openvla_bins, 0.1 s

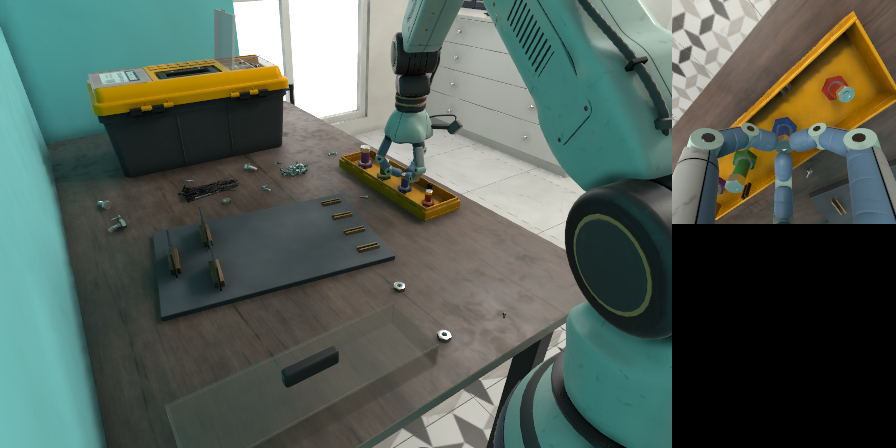R 148 -100 937, 3 84 54, -65 42 -63, 14, tips 0 -15 132, 13 7 132, -13 7 132. Base. Camera 453, -1 -85 -53

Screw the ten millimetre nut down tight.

128 128 128 130 165 152 0 128 128 128 128 128 128 128 128 128 128 128 128
